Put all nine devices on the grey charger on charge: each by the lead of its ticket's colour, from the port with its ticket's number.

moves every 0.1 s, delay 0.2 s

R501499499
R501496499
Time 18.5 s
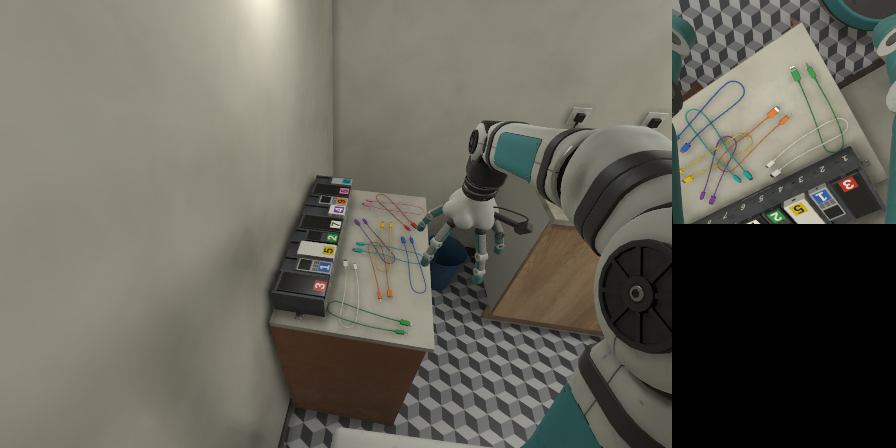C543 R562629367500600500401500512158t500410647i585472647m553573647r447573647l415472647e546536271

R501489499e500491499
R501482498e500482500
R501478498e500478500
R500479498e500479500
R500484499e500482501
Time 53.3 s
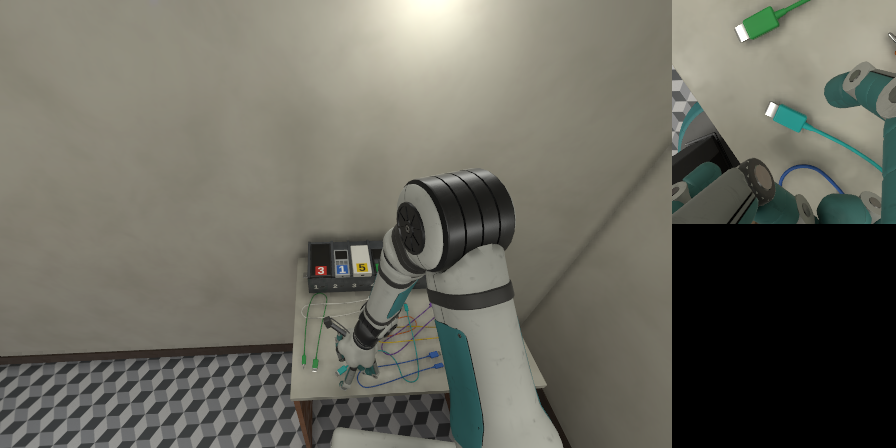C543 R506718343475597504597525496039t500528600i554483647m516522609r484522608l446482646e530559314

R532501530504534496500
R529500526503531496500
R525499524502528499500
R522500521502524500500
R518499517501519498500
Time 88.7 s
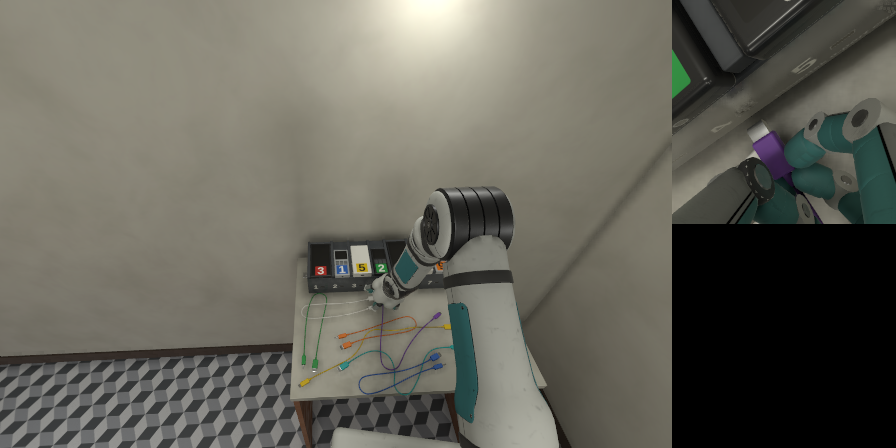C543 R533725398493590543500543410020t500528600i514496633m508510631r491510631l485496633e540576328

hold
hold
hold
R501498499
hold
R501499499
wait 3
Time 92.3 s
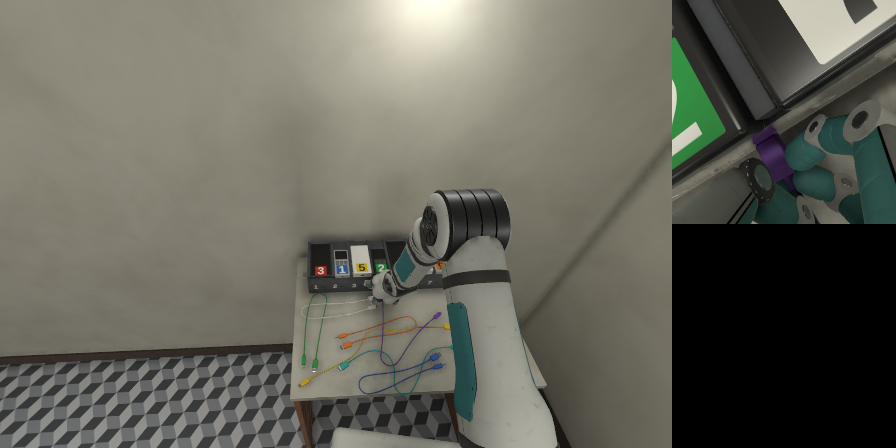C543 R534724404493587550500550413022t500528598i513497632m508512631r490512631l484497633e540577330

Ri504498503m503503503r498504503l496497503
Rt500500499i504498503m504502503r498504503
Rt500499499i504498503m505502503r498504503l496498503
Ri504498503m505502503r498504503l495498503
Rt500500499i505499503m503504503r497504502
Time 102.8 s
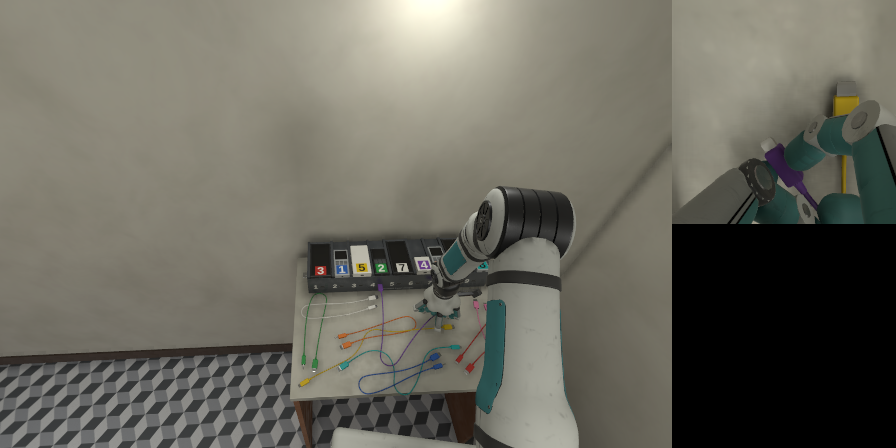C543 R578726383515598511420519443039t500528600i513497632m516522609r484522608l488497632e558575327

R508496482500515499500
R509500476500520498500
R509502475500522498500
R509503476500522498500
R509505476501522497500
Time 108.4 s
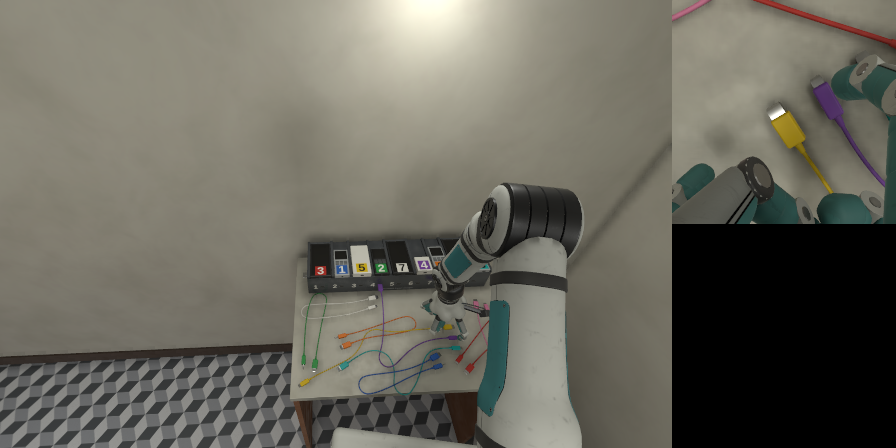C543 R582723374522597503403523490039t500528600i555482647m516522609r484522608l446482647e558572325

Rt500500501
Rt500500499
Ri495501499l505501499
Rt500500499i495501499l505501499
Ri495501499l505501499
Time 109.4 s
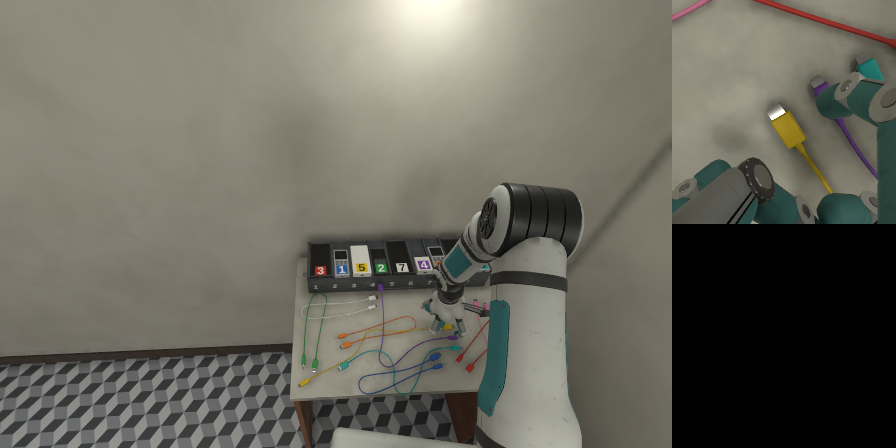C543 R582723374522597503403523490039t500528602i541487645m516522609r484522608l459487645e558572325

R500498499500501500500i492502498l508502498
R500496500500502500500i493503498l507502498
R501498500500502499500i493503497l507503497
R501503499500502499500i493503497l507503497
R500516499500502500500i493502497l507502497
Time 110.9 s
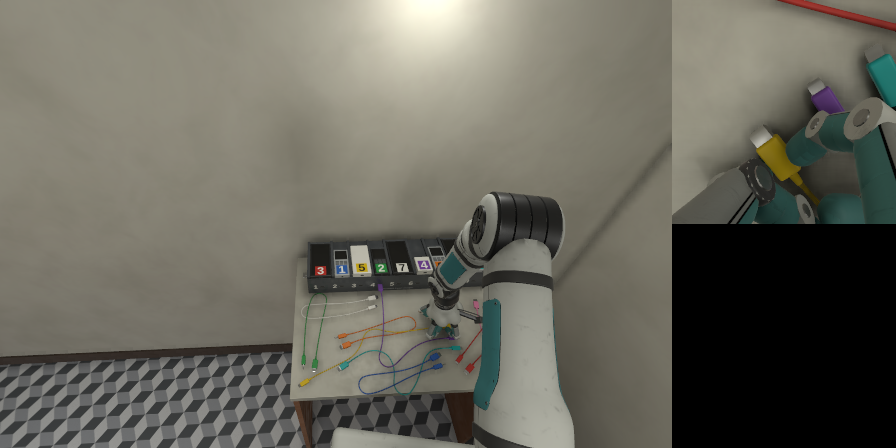C543 R582732374523597501403523494039t500528600i514496633m516522609r484522608l485496633e558579329

R501498499
R501496499i494500496
R500494499
R500491499
R500490499
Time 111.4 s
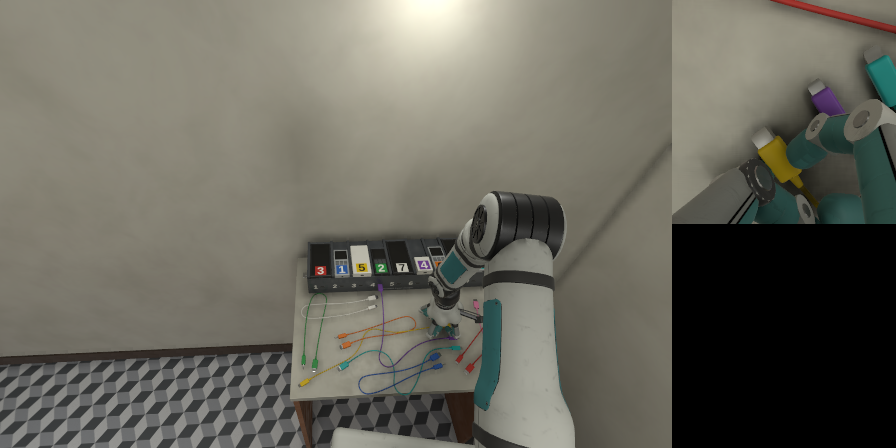C543 R582731374523597501403523494039t500528600i514497633m516522609r484522608l485497633e558578329

R500490498
R500491498
R501495499
hold
hold
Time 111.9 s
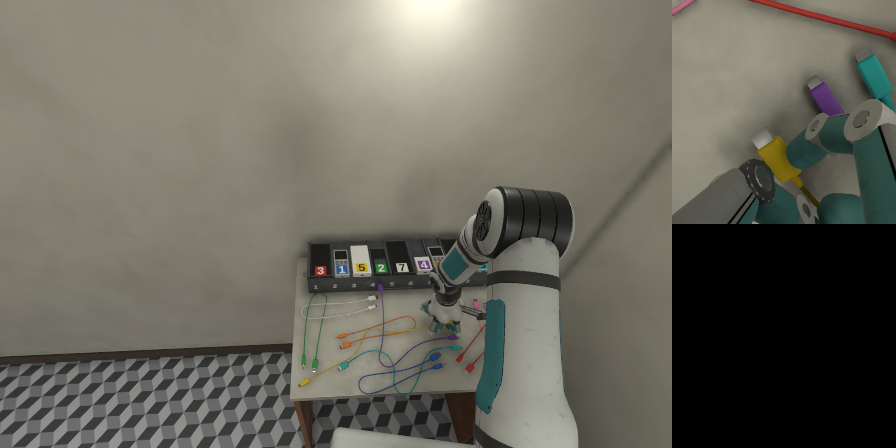C543 R582727374523597501403523494039t500528600i514497633m516522609r484522608l485497633e558575327

hold
R500499499m495493503r505493503
hold
Rm503504508r497504508
Rm506509509r493509509
Rm507511509r492510509
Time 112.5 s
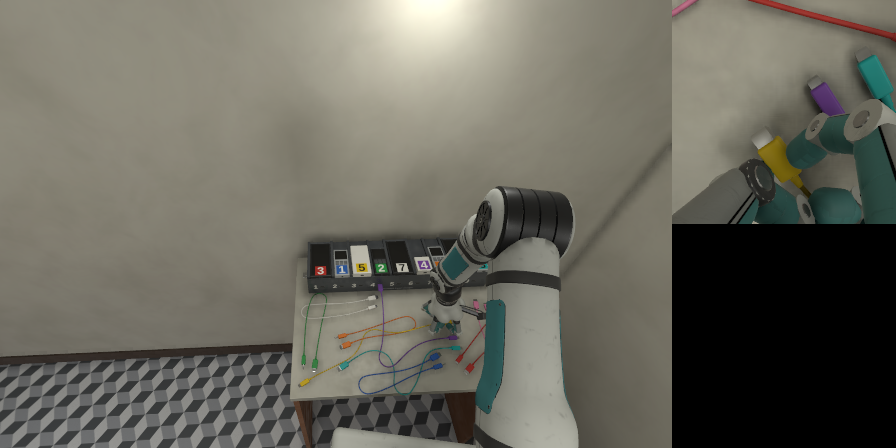C543 R582727374523597501403523494031t500528600i514497633m513517613r487518612l485497633e558575327

Rm505507508r495507508
Rm503505507r497504507
Rm503504506r498503506
Rm503504506r497503506
hold
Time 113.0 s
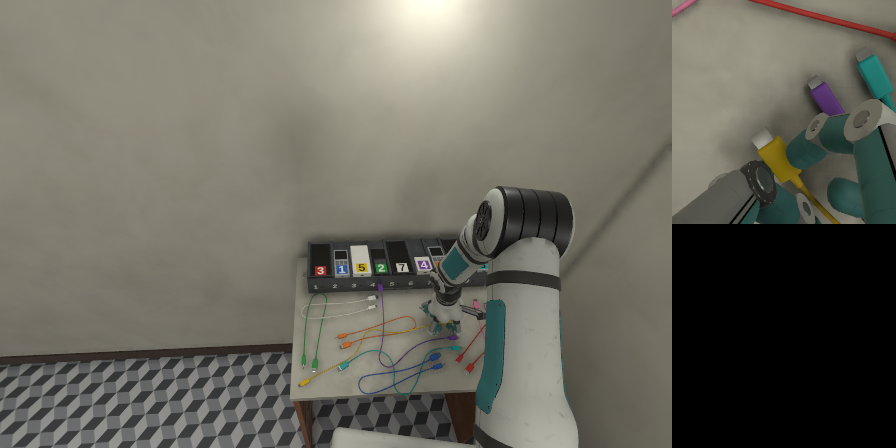C543 R582727374523597501403523494051t500528600i514497633m522530626r479529626l485497633e558575327

hold
R501497499m501502503r499502503
R501496499m501502503r499502503
R500496499m501502503r499503503
R500498499m502502503r498502503
Rt500500499r498502503
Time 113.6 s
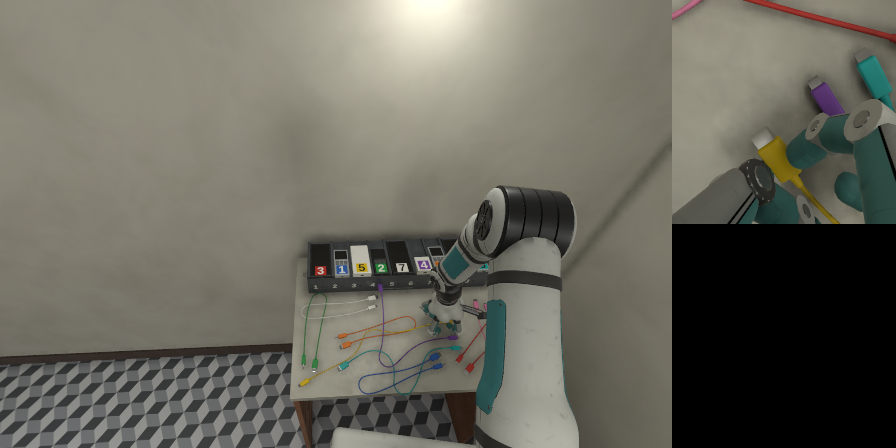C543 R582726374523597501403523494057t500528600i514497633m524534632r476533631l485497633e558574326

Rm502502502r498502503
Rm498496502r503497502
Rm497497502r503497502
Rt500500501m497497502r503497502
Rm497497502r503496502
Rm497496501r503496501
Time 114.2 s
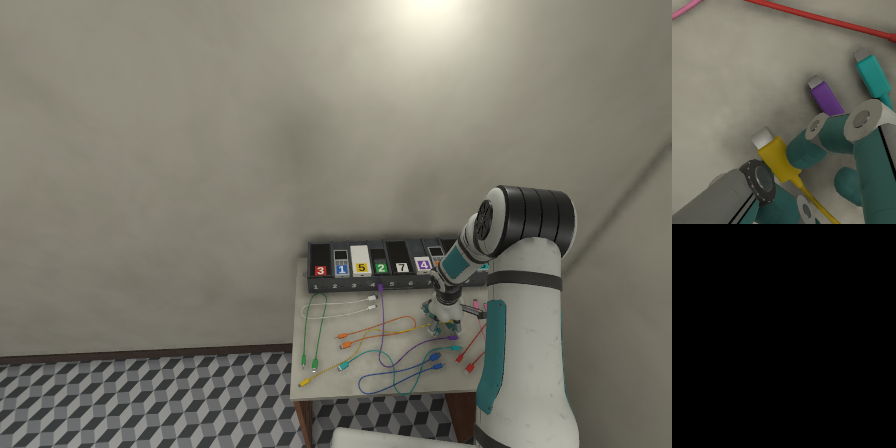C543 R582726374523597501403523494056t500528599i514497633m523533636r477532636l485497633e558574326

Rm497495500r503495500
Rm496494499r504494499
Rm496494499r504494499
Rm496494499r504494499
hold
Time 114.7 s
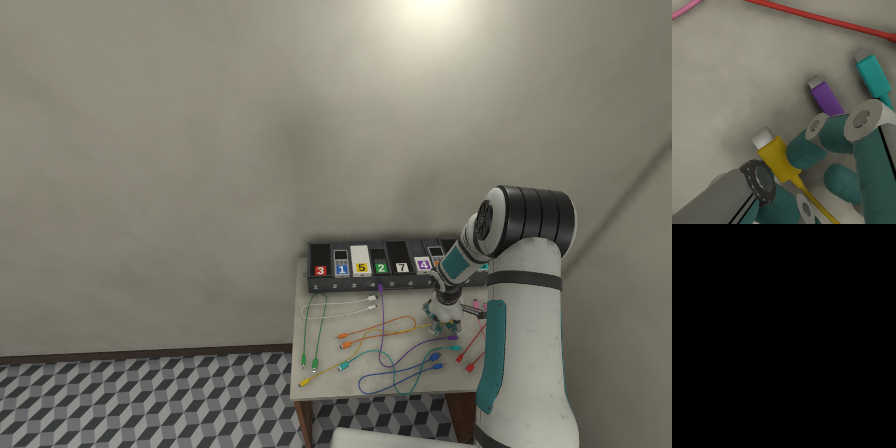C543 R582726374523597501403523494045t500528600i514497633m519526636r481526636l485497633e558574326

hold
Rm497496501r503496501
hold
Rm496494498r504494498
Rm495493496r505493496
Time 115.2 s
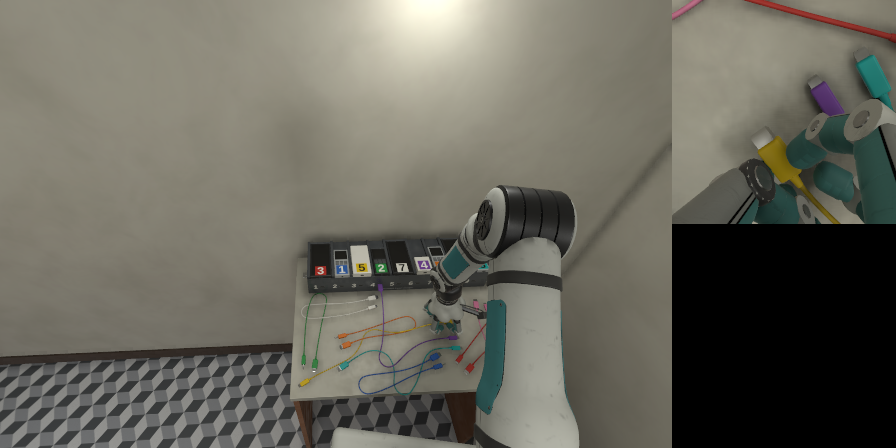C543 R582726374523597501403523494036t500528600i514497633m515521637r485520637l485497633e558574326

Rm495493496r505493495
Rm496494497r505494496
Rt500500499m496494497r505494496
Rm495494496
hold
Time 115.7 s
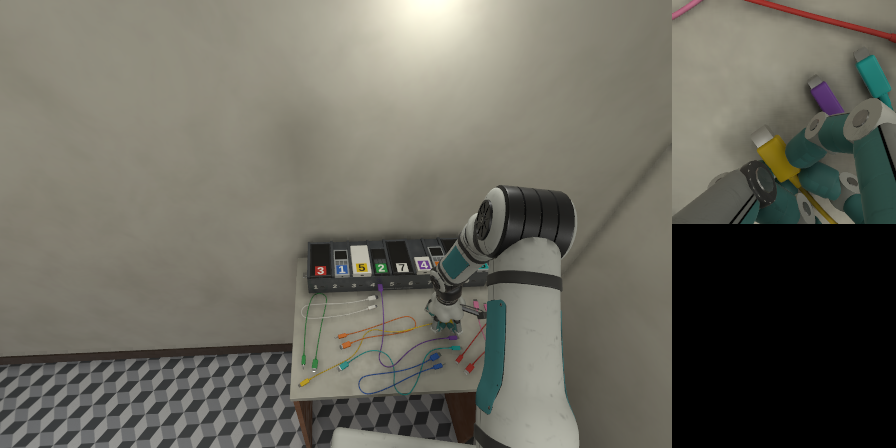C543 R582726374523597501403523494024t500528600i514496633m510513633r491513632l485496633e558574326

Rm495495496r505495496
Rt500500501
Rr504496497
R502499499
R511496500501498500500
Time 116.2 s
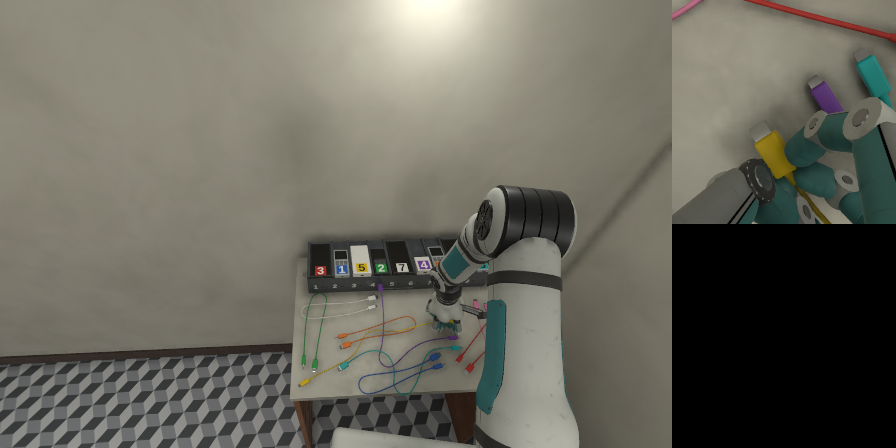C543 R582726374523597501403523494021t500528600i514495633m509510632r491511632l485495633e558574326

R518492502502494500500t500500499m496497497
R506490507504482501500
R488489512504469501500
R471491513504461500500
R462494513504459499500
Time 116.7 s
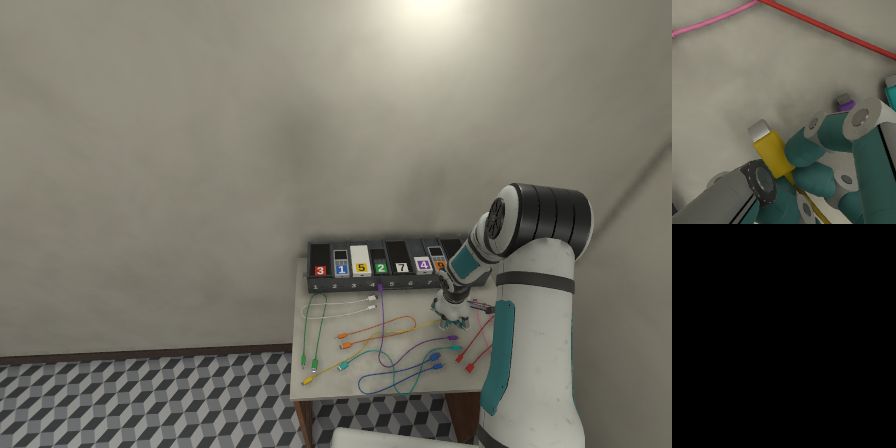C543 R583722378521597512408523470020t500528599i514495633m509510632r491510632l485495633e559571324

R462497511504462499500
R466498509503466499500
R471498508502470498500
R474498508502473497500
R475499508504475498500
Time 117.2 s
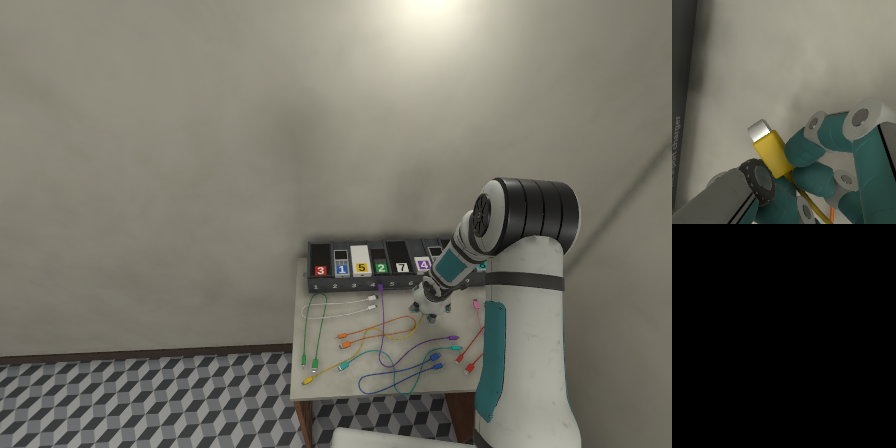C543 R566720384510596527444528422020t500528599i514495633m509510632r491510632l485495633e554569323

R475501509507476501500
R477504515507476501500
R480508522507477499500
R488509523506483499500
R496508518504489499500
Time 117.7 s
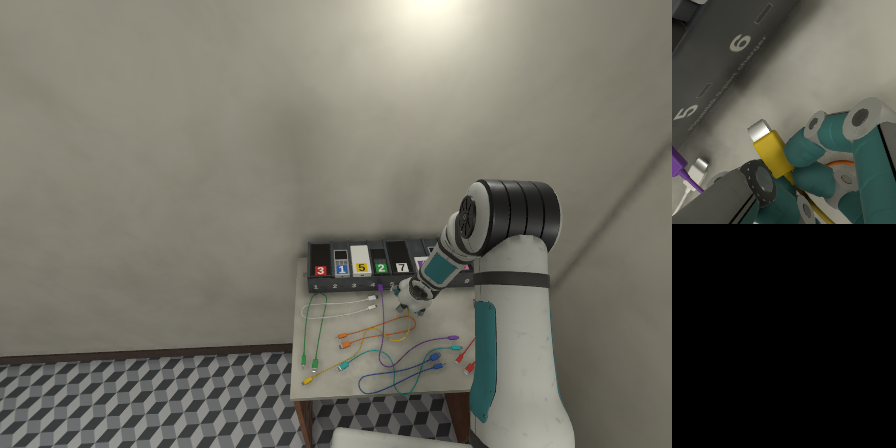C543 R552721393497592538487538408020t500528599i514495633m509510632r491510632l485495633e550570325

R501504509
R501500502501499500500
R501499499
hold
hold
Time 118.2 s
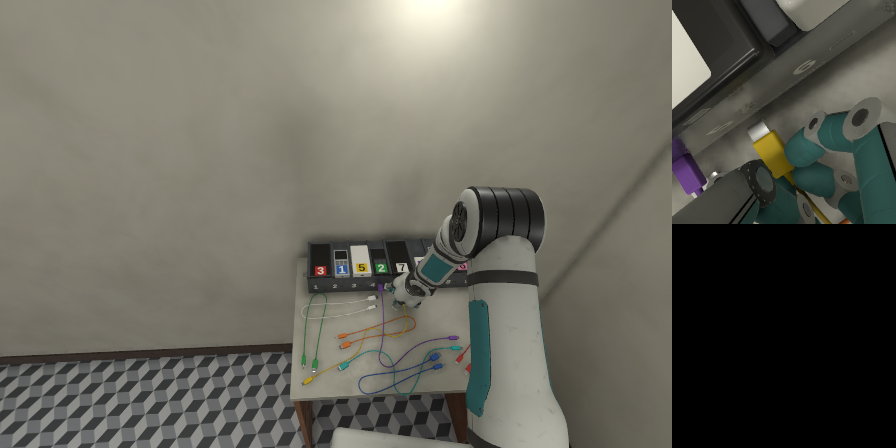C543 R549724399493590542500542409020t500528599i514495633m509510632r491510632l485495633e550576328

hold
R501499499501500500500t500500501
R501500499501500499500
R501501500501501499500
R500501501501501499500
R500500503501500499500
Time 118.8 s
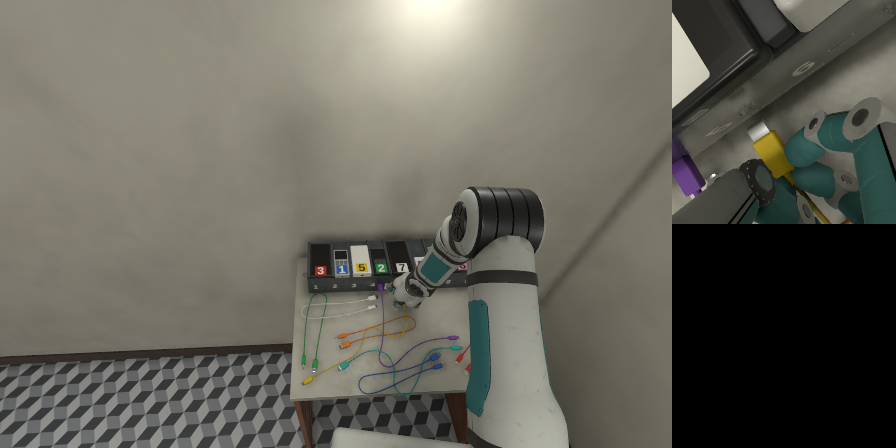C543 R550725399494590543500543410020t500528600i514495633m509510632r491510632l485495633e550576328

R500499504
R501498504
R501498504
R500498504502500500500
R500498504503500500500
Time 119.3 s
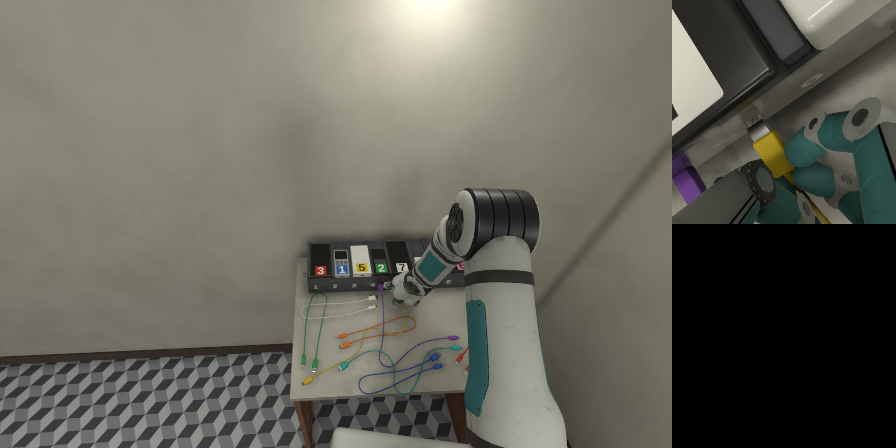C543 R550725402495590544500544410020t500528600i514495633m509510632r491510632l485495633e549577329

R500497505504500500500
R500496506504500500500
R501496507504500501500
R501496508
R500496509502500500500
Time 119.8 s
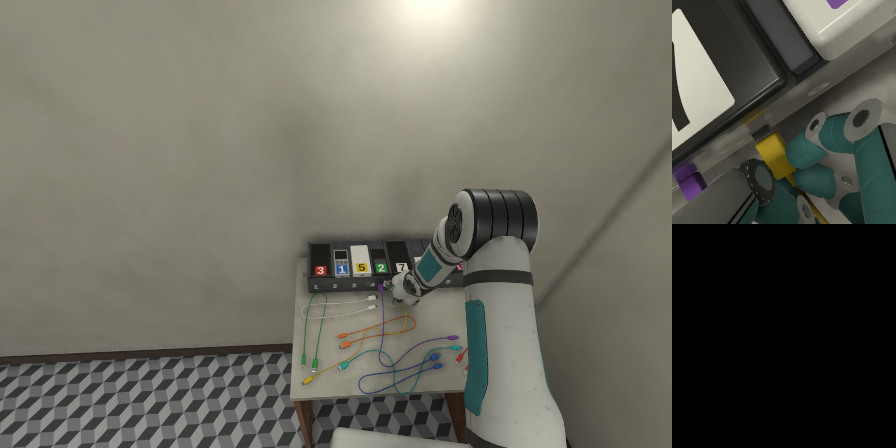C543 R550724404495588548500548412021t500528600i514496633m509511632r491511632l485497633e549577330

R500496510
R500496511
R500496512
hold
hold
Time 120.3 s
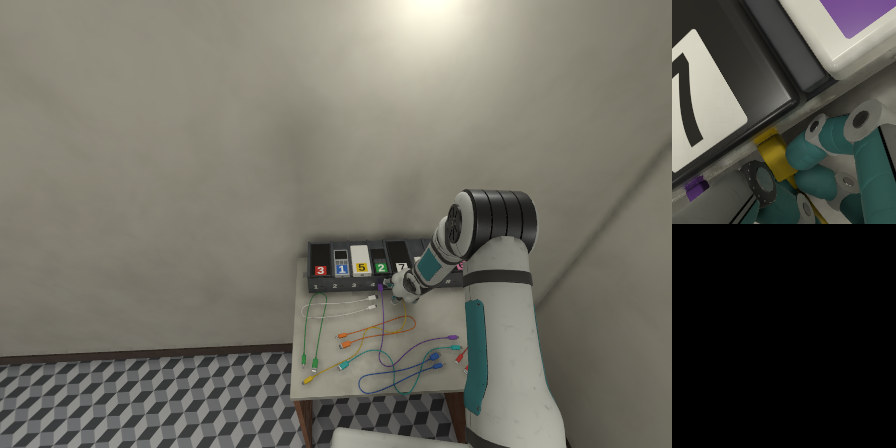C543 R550724406495587549500549413023t500528600i514497632m508512632r491513632l485498633e549578330

R500498504t500499499
R501498500i496500498m498497498r502496498l504500498
R501498500t500500501
Rt500500501i496501497r503497498
Rt500500499l504501497
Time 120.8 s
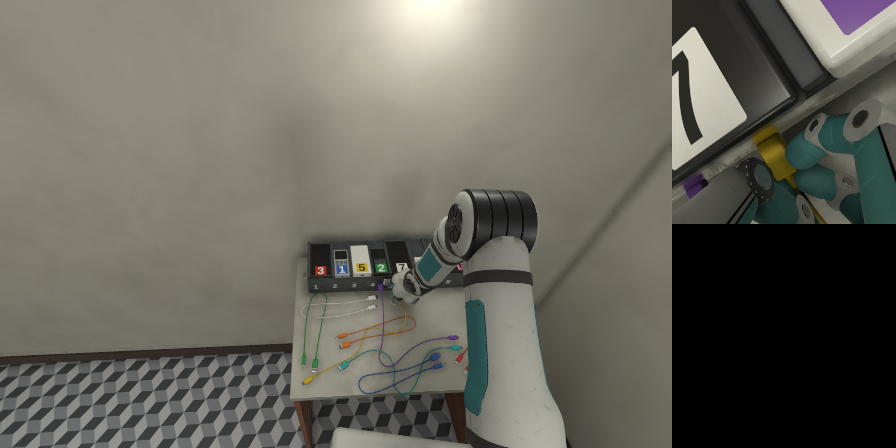C543 R550724405495587549500549413022t500528599i514496633m508512632r491512632l485497633e549578330

Rt500499500
Rt500499499i502499500m501502500r499502500l498499500
Rt500500499
hold
Ri504499503m503503503r497503503l496498503
Rt500500501i504498503m504503503r497503503l496498503
Ri504498503r497503503l496498503
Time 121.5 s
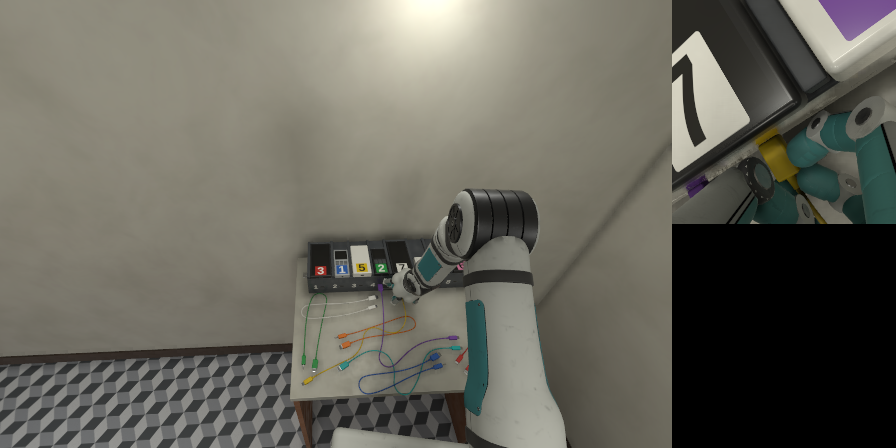C543 R550724405495587549500550413025t500527598i516496633m509514632r490514632l483496633e549577330

Rt500500502i504498503m503503503r497503503l496498503
Ri505499503m503504503r497504502l495498502
Rt500500498i505498502m502504502r497504502l495498502
Rt500500499i505498502m502504502r497504502l495498502
Ri505498502m502504502r497504502l495498502
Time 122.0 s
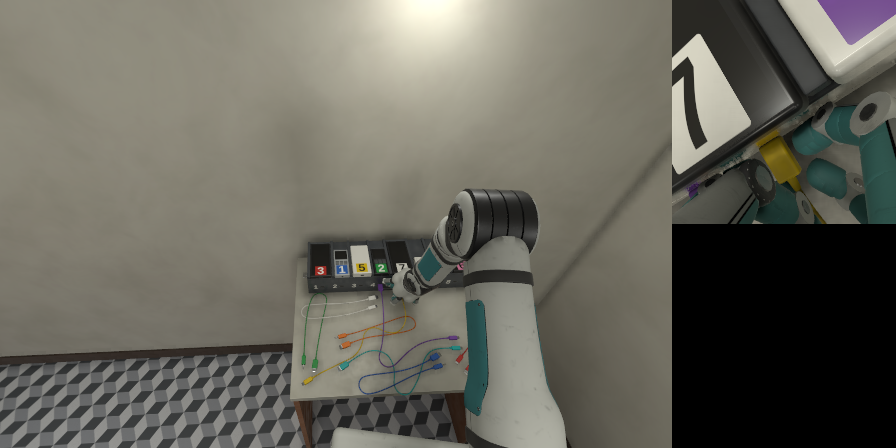C543 R550724405495587550500550413034t500527600i522493637m514519637r486519637l477494638e549577329

Rt500500499i505498502m503504502r497504502l495498502
Rt500500499i505498502m503504502r497504502l495498502
R500499498t500500501i520493506m512517506r488517506l480493505
R501495495i520493505m512517506r488518505l480492505
R501490491i521493504m513518505r488518504l480491504
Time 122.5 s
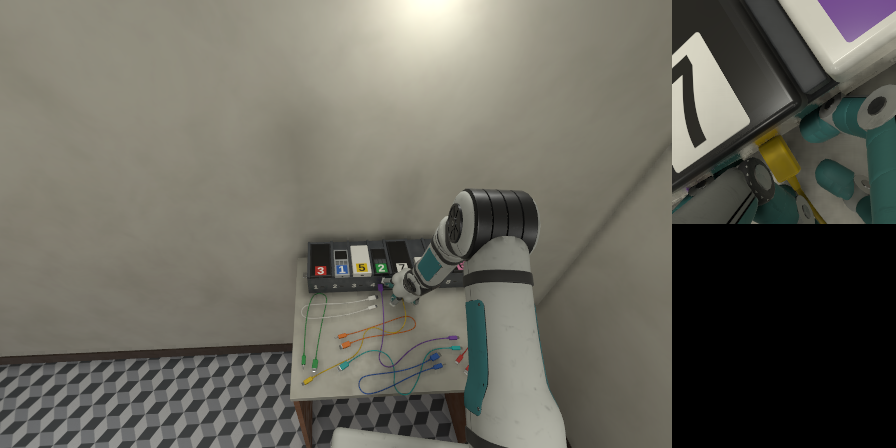C543 R550724405495587550500550413043t500528598i529491640m518524639r481525639l470491640e549577329

R501483488i521493502m513518502r487518502l480489502
R501477485i522493500m512517501r489515501l479490500
R501470483i518494500m510513501r491512501l480494499
R501468483i512496500m507510501r494509501l487498500
R501471487i507498501m506507501r495507501l492500501
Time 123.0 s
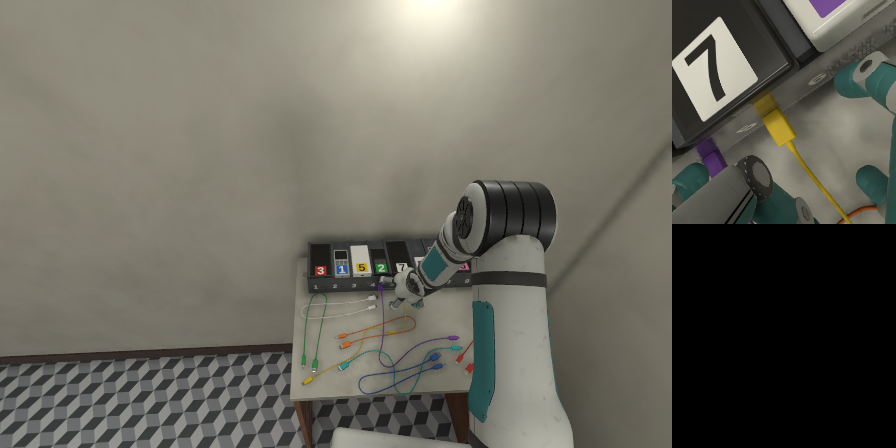C543 R550713398495587550500550413089t500528600i564479645m538553646r462553645l436477645e549567322

R501477491i506498501m505507500r495506501l495500502
R501487495i506498501m505507500r495506501l495499501
Ri506498501m505507500r495506500l494498501
Ri506498500m504506500r496506500l493498500
Ri505498500r497505500
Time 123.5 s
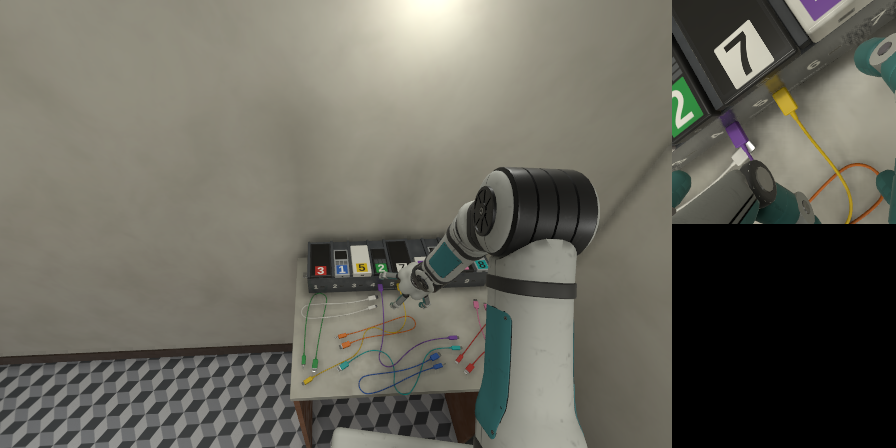C543 R550704395495587550500550413107t500528600i575476647m547564647r454563647l425476647e549559315

Rt500498515i486505499m490487499r509488499l515505499
Rt500482540i457514481m473462481r527463481l545514481
Rt500476542i450516464m469457464r531457464l551516464
Rt500475530
Rt500485512
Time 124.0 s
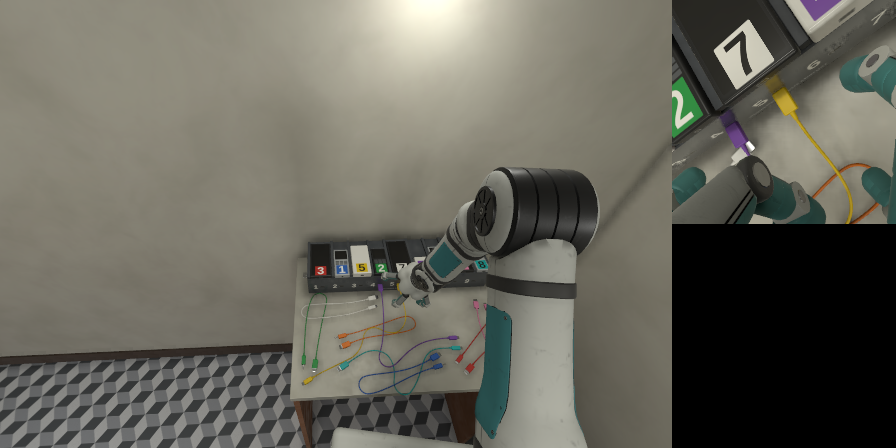C543 R550704395495587550500550413067t500521626i550484641m531542641r469542641l450484641e549560315

Rt500494504i497501493
Ri498501496m499499495r501499495l501501495
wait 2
Rt500507494i492503503l508503503
Rt500520480i492503503l508502503
Rt500520479i502499507l498499507
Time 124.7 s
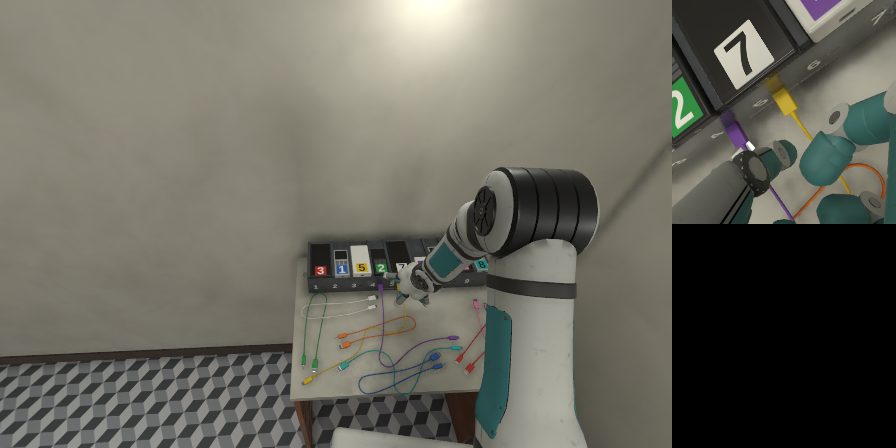C543 R550704395495587550500550413020t500500646i525492609m516522608r484522608l474492608e549560315

Rt500516479i507497508l493498508
Rt500509481i509497509l492497509
Rt500506481i506498508l495498507
Rt500504481i505499507l496499507
Ri504499506l496499506
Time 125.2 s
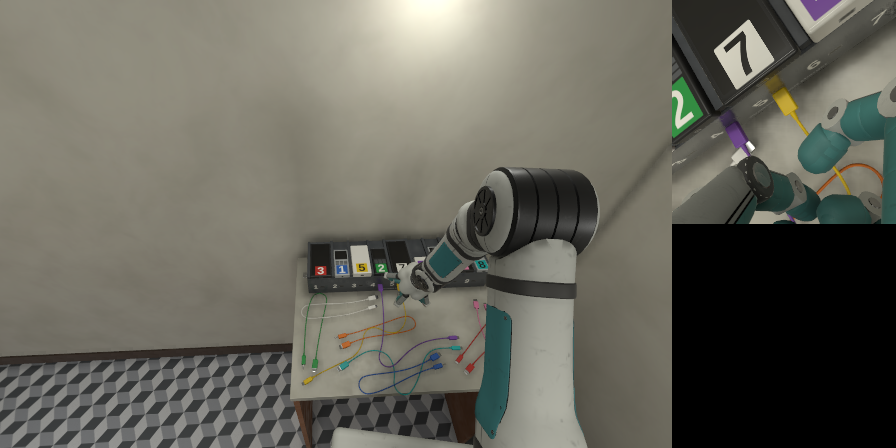C543 R550704395495587550500550413037t500525616i527491620m516522608r484522608l473491619e549560315

Ri504499506l496499506
Ri504499506l496499506
Ri504498506l496499506
Ri505498506l496498506
R502498499i505498505l495498505
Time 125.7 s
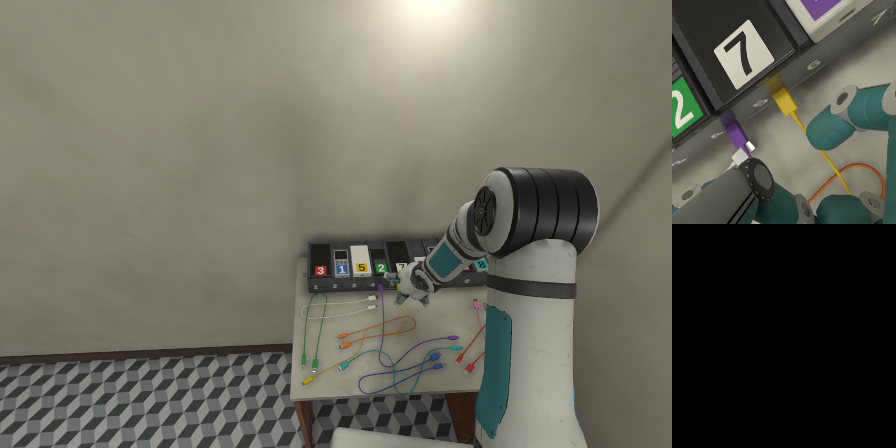C543 R550704395495587550500550413039t500528600i533489629m516522608r484522608l468490627e549560315

R508497499501501501500i505498505l495498505
R517497498501502501500i506498505l495498505
R531502497499504502500i506498505l495498505
R543508497498505504500i506498504l495498505
R546512497498505504500i506498504l494498504
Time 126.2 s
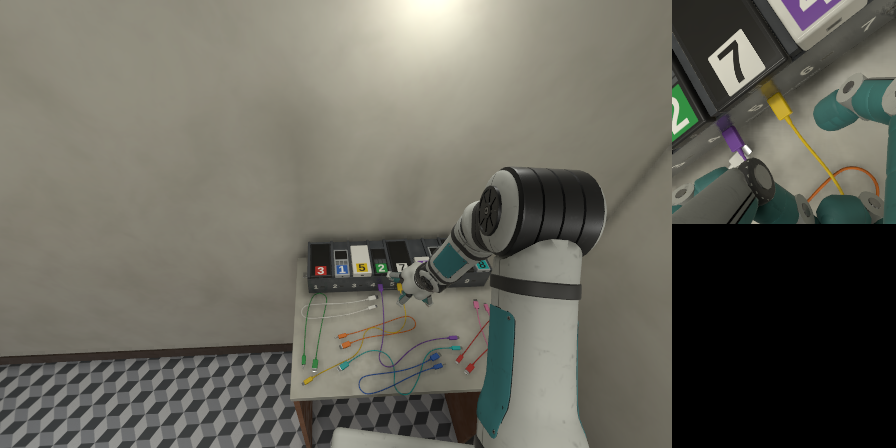C543 R555703394495586550498550413039t500528600i541486638m516522608r484522608l460487637e553560315

R543512497497504504500i506498504l494498504
R540510497496503503500i506498504l494498504
R538509498496502503500i506498503l494498504
R537510498495502502500i507498503l494498503
R538510498494502500500i505499502l494498503
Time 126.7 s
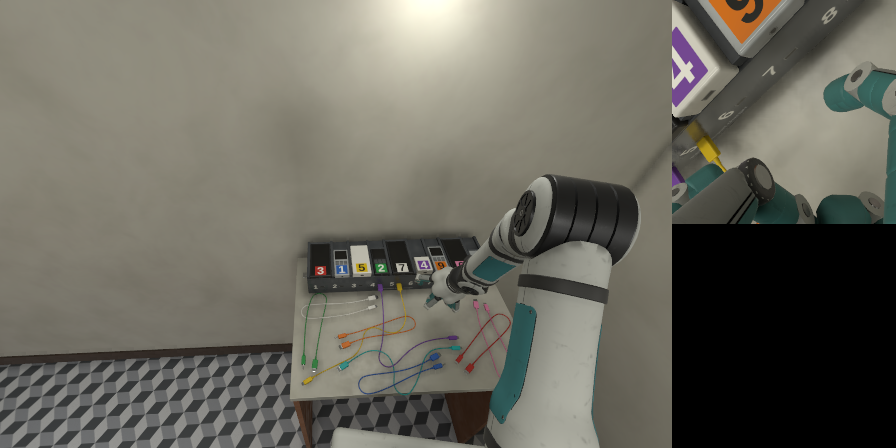C543 R576709393493588546488545412039t500528600i550484644m516522608r484522608l452484643e565565317

R539511497494501498500
R540512497493501497500
R542513497493502496500l499500500
R543514497493503495500
R531516498495502496500
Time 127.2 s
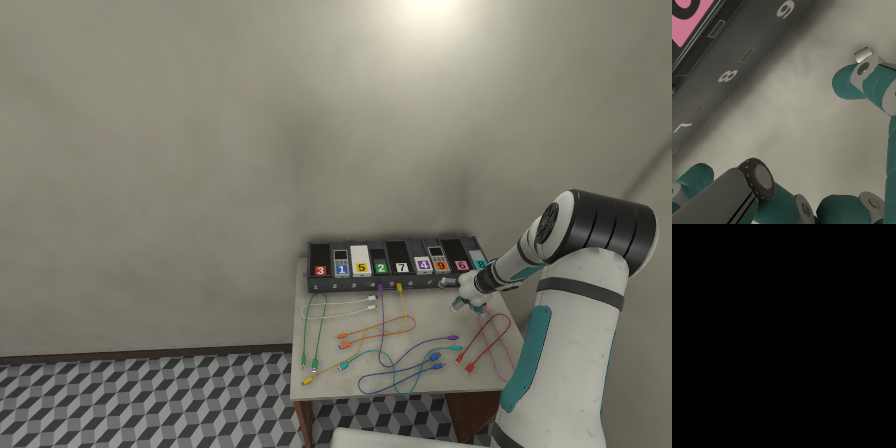C543 R600716392495594535486534407039t500528600i556482647m516522608r484522608l444481647e578574319

R516515499497501497500
R506509498
hold
R500499499500500499500
hold
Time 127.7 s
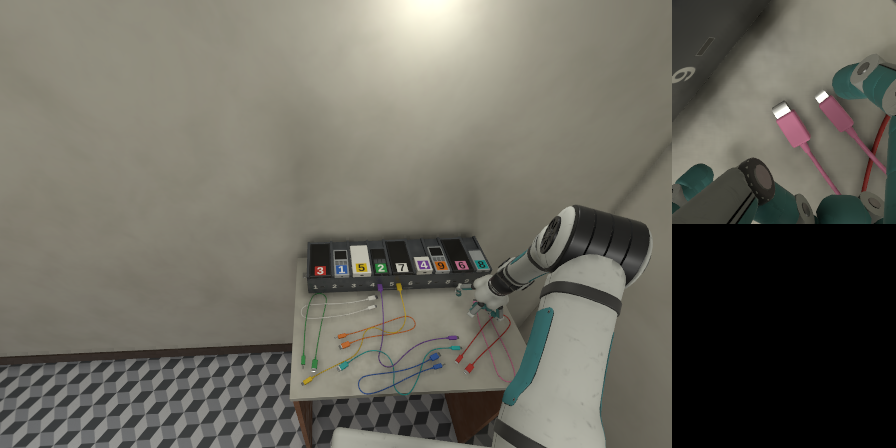C543 R612724391500596528485528405038t500528600i556482647m516522608r484522608l444481647e582581321

hold
R499499499
hold
R499499499
R498499499
